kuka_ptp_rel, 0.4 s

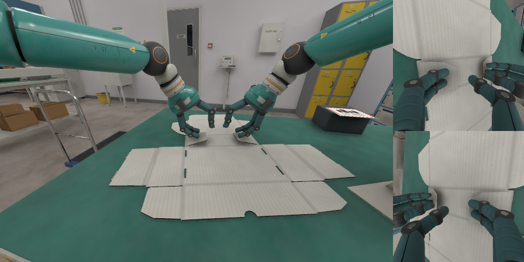R joints 94 50 -97 67 -48 43 -79, 619 -121 50, 16 53 -83, 13 -85 -51, 38, tips 0 -27 145, 12 26 146, -12 31 147. L joints 84 33 -69 65 -88 52 -48, 616 -22 49, 20 -52 -83, -7 -86 51, 37, tips 0 27 146, 12 -25 147, -12 -29 148. Torso joints 462. Base. Head 0 26. Camera 199 0 240, 90 0 -43, 0 -100 0

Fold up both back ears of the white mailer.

R: PTP_REL {A1 1.46, A2 2.05, A3 -0.96, A4 1.47, A5 2.25, A6 0.39, A7 -1.29}
R: GRIP(39.6)
R: SET_middle({middle_x 0.0, middle_y -2.8, middle_z -0.2})
L: PTP_REL {A1 0.55, A2 1.76, A3 0.33, A4 1.99, A5 0.34, A6 0.88, A7 0.72}
L: GRIP(36.9)
L: SET_middle({middle_x 0.0, middle_y 1.6, middle_z -1.1})
